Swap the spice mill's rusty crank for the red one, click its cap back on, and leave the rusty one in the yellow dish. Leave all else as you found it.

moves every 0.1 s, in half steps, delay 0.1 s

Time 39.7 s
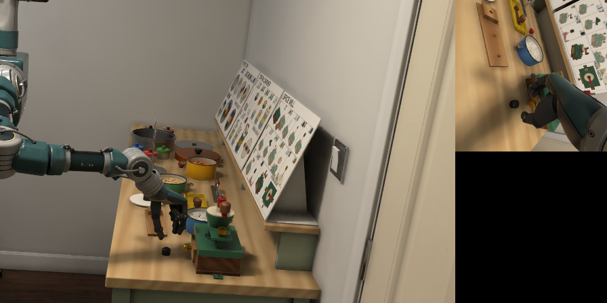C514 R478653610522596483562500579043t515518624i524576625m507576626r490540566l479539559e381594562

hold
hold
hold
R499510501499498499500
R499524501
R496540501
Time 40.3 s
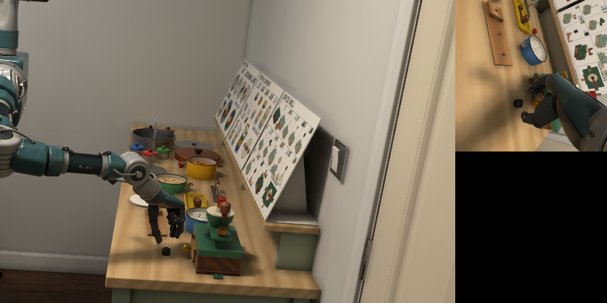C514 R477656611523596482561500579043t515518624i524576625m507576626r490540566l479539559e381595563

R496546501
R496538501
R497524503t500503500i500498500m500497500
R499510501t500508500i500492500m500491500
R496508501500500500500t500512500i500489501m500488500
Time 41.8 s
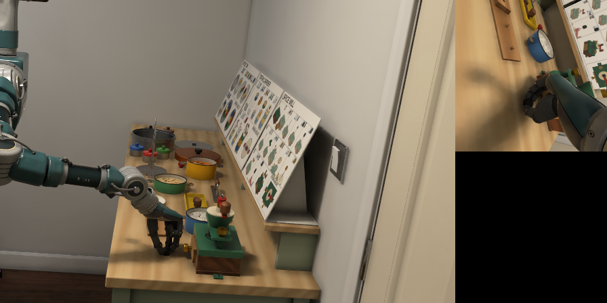C514 R477663610523596483561500579014t516533624i524561624m505562625r490540562l479539556e381599563

R501432501t500518493i499494498m501487494r500500497l500500498
R508410503t499517494i499495499m500487495r500500497l500500498
R515400502l500500498
R527396500r500501498l500501498
R535398500499500499500
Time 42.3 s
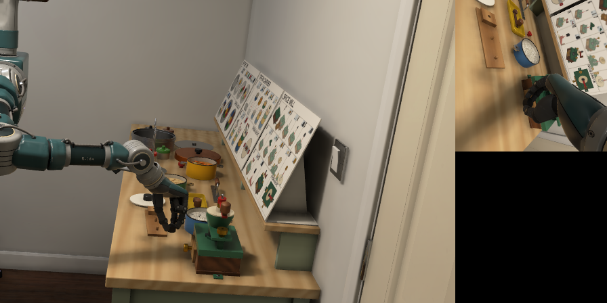C514 R480641610523596483561500579014t516532624i524561625m506562626r491540558l479540552e383593563

R545402499
R551406499m500487494r499501499l500501499
R561412501
R569420501501500499500
R573438503t499520493r500502499
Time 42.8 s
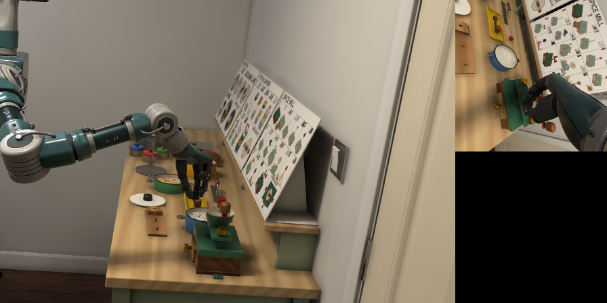C514 R496618610524596483561499580014t516532624i524561625m507562626r490541557l478541551e400598573

R573458503t499522492i499493498m499485493
R559478505499500499500t500525490i499492497m499484492
R538492506t500526489i498491497m499483492
R515498502
Rt499519493i499496499m499486494
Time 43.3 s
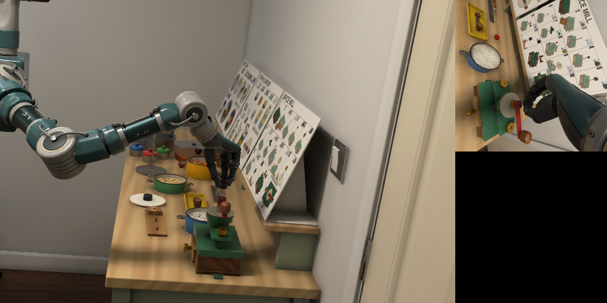C514 R510612610524596483560499580014t516532624i523561625m507562626r490543556l478542551e412597584

Rt499518494m499487494
R497498503
hold
hold
hold
R496502501
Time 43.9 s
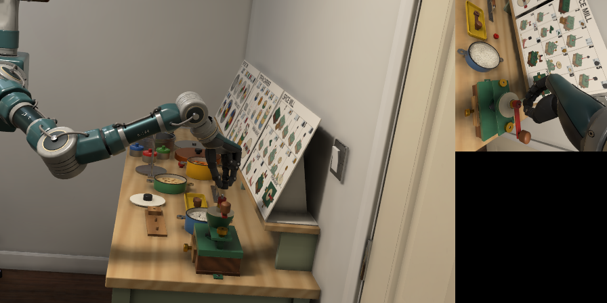C514 R510612610524595482561499580015t515532624i524561625m507562626r490543556l478542551e412597584

R497508500
R497514500500500497500
R497518500
R497518500
R497514500
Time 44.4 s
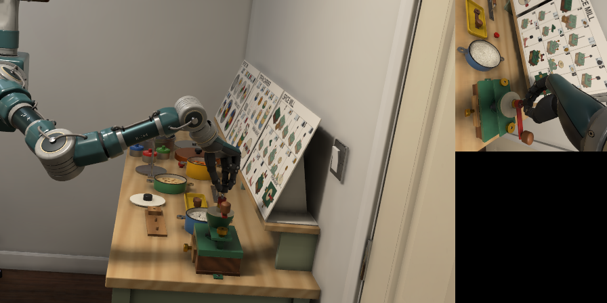C514 R510616610525595483561498580015t515532624i524561625m507562626r490543556l478542551e411599583

R497514503
R497514503
R499512501
R497512500
R496514501t500521492m499485493
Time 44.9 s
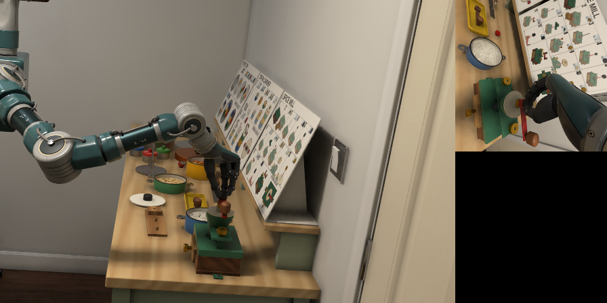C514 R510619610526595483561498580014t515532624i524561625m507562626r490543556l478542551e410600583

R499514501t500524491i499494498m499484492
R499510501t501526489i499493497m499482491
R499504501
R497498500i499494498
R496492501
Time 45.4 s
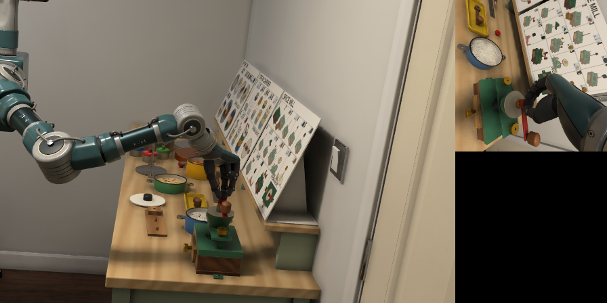C514 R510619610526595483561498580014t515532624i524560624m507562625r490543556l478542551e410600583

R496488501
R496486501t500519493i499497499m498486493
Rt500521492i499496499m498485493
Rt501524491i499494498m499483492
Rt501526489i499492497m500482491
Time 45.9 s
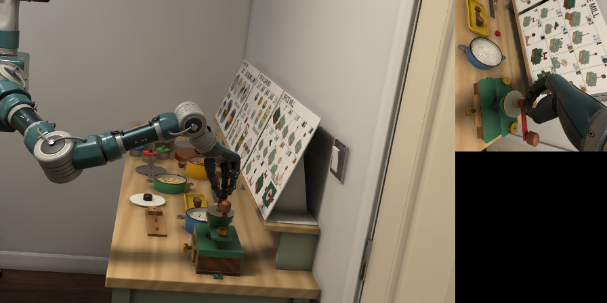C514 R510618610525595483561499580014t515532624i524561625m506563625r490543556l478542551e410600583

Rm499482491
Ri498493498
hold
R497498503
R497502503t500519493i499494498m500486494
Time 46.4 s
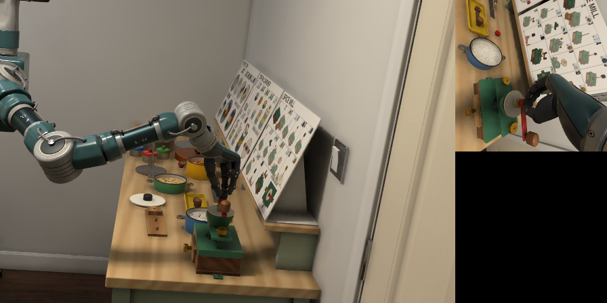C514 R510618610525595483561499580014t515533623i524561625m505563625r490543556l478542551e410600583

Rt500507498i500498499m500495498
Rt500499500i500501500m500501500
Rt500499500i500501500m500501500
Rt500499500i500502500m500502500
Rt500498500i500502500m500502500
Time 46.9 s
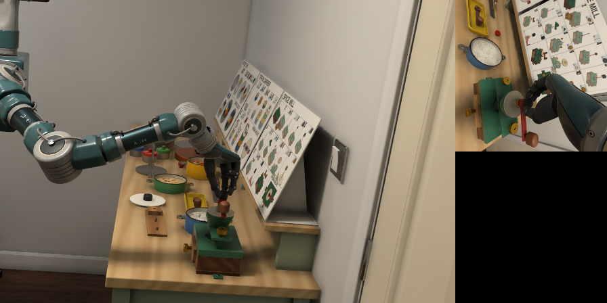C514 R510618610525595483561498580018t516530624i524563625m505565626r490543556l478542551e410600583

Rt499494500i500506500m500505499r500499501l500499501
Rt499488500i500511500m500510499r500499502l501497503
R496498501t500485501i500516501m501514500r500498506l501498505
R496490501t500485500i500515500m501514500r500499504
R494476503t500490500i500509500r500499506
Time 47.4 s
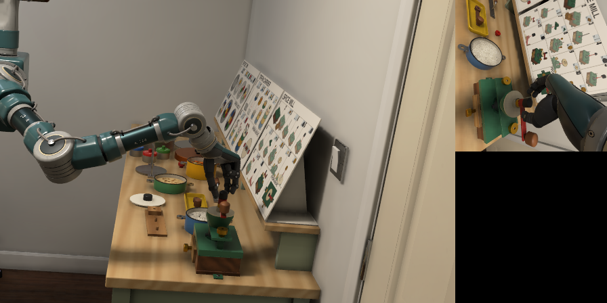C514 R510618610525595483561498580050t515514624i524580625m506580625r490541561l479539555e410600583

R487456504r500499505l500500502
R476438506i500501500r500499503
R459424508r500500502l500500502
R449422512
R453440511l500500502
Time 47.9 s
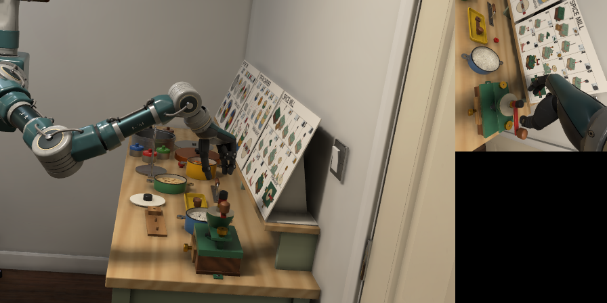C514 R503602611526595483561498580060t515509624i524584625m506584625r490540566l478539558e409595580

R467460509
R483480505
hold
hold
hold
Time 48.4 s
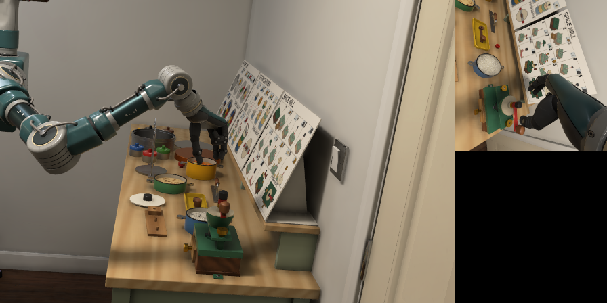C514 R499597612525595483561498579060t515509624i524584625m506584625r490540566l478539559e409593579

hold
hold
hold
hold
hold
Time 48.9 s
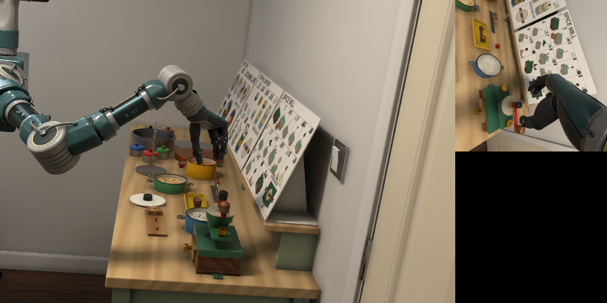C514 R499597612525595483561498580060t515509624i524584625m506584625r490540566l478539559e409593579

hold
hold
hold
hold
hold
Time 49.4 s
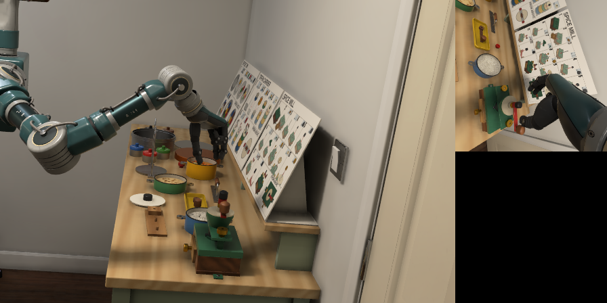C514 R499597612525595483561498580060t515509624i524584625m506584625r490540566l478539559e409593579

done
